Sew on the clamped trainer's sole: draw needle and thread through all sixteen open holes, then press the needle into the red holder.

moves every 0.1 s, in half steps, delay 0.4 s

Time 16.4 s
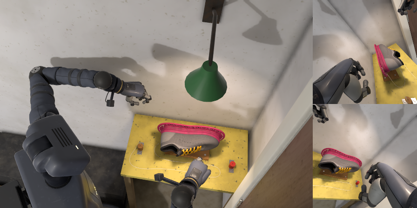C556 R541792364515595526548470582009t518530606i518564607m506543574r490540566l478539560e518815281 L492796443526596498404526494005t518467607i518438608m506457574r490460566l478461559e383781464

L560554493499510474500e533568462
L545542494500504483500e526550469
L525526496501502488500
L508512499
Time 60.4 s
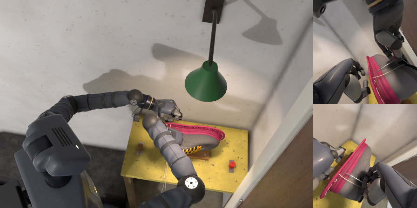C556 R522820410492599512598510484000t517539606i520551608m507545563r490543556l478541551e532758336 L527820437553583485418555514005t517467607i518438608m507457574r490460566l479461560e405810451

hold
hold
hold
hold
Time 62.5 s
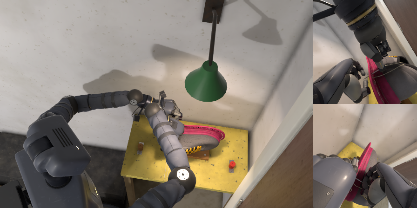C556 R524820423492599512597510478000t517539606i519551608m507545563r490543556l478541551e524762345 L527820437553583485418555514005t517467607i518438608m507457574r490460566l479461560e405810451

Rt502511494i502489492
Rt502512493i502488491m500500499r500500499
hold
hold
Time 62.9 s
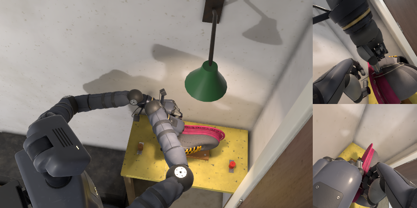C556 R524820424492599512597510478000t517539606i520551608m507545564r490543557l478541551e523762346 L527820437553583485418555514005t517467607i518438608m507457574r490460566l479461560e405810451

hold
hold
hold
hold
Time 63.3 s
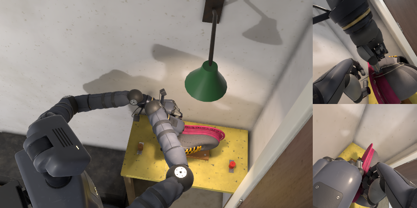C556 R524820424492599512597510478000t517539606i520551608m507545563r490543556l478541551e524762346 L527820437553583485418555514005t517467607i518438608m507457574r490460566l479461560e405810451

hold
Lt500496500i501506500
hold
Lt500496500i500506500
Li500506500
Li501505499
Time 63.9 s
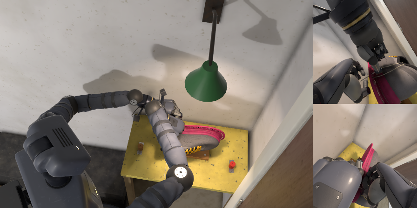C556 R524820424492599512597510478000t517539606i520551608m507545563r490543556l478541551e524762346 L527820437553583485418555514004t517467607i518439608m507457574r490460566l479461560e405810451

Lt500498500
Rt502510495i502490493 Lt500498500
Rt501508496i501492494m500500501l501500500 Lt500501500
Lt500499498i500503498
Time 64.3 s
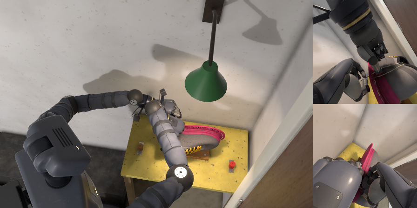C556 R524820424492599512597510478000t517539606i520551608m507545563r490543556l478541551e524762346 L527820437553583485418555514000t517463607i519447608m507457574r490460566l479461560e405810451

Rt502509495i502491494r500499501l501500501 Lt500497498i500504498m500500497r500500498l501499498
Rt501507496i501493495m500499501 Lr500500497
R500500500t500504498i500495497m500499502r500499502l500499502 Lm500500497l501500497
Ri501495496m499499503r500499503l500499502 Lt501497499m500500497r500500497l500500498
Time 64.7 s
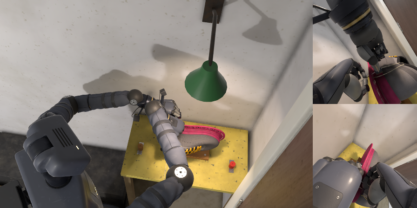C556 R524820424492599512597510478000t517539607i520551608m507545564r490543556l478541551e524762346 L527820437553583485418555514000t517463606i519448608m507457574r490460566l479461560e405810451

Rt501505497i501494496 Li501504498m500500497r500500497l500500498
Ll500500498
Lm500499498r500499498l500499498
Lt500497499
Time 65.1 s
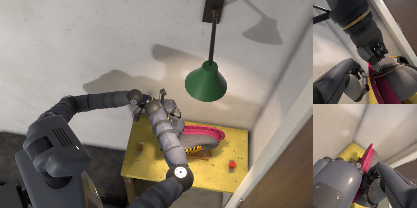C556 R524820424492599512597510478000t517539606i519551608m506544566r490541559l478540554e524762346 L527820437553583485418555514000t518461606i519449608m507457569r490460562l479460556e405810451

Rt501506497
Rt502507496i502493495
Rt501504498i501496497
Rt500501500i500499500 Lm500501501r500500501l500500501
Rt500498500i500501500 Lm500501502
Rt500497500i500503500
Rt500495500i499504500 Lr500500501l501501501
Rt500493500i498510500m500500501r500500501l500500501 L500500500
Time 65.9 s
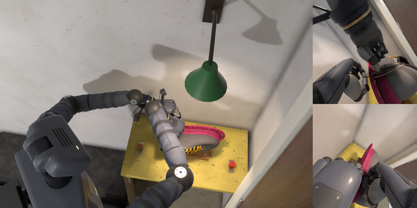C556 R524820424492599512597510478000t517539606i519551608m506544567r490541560l478540554e524762346 L527820437553583485418555514000t518461606i520449608m507456567r490459560l478459554e405810451

Rt501496500m500499503r500500502l501499502
Ri499506500m500500505r500500503l501499504
Rm500500505l500499504
Rm500500502r500500502l500500502
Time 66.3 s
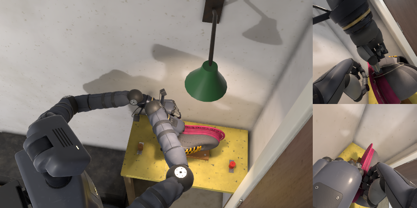C556 R524820424492599512597510478001t517534606i519556608m506544567r490541560l478540554e524762346 L527820437553584485418555514000t518461606i520449608m507457569r490459561l479460556e405810451

Rm500500502r500500502l500500502
hold
L501500508
Rm500501501r500499501 L504500521
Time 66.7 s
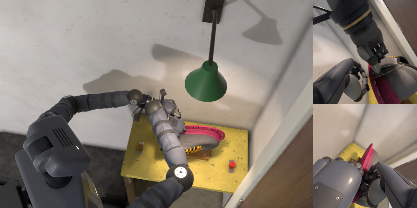C556 R524820424492599512597510478005t518532606i518562608m506543572r490541564l478539559e524762346 L527820437553583485418555514000t518461606i520449608m507457569r490459561l479460556e405810451

L506500535
L508500543
R503496500500498500500 L508500546
R511490498500494500500 L512498541t501496498i501505497l500500499
R518492496500492500500 L516498529t501495498i501506496m500500499r499499499
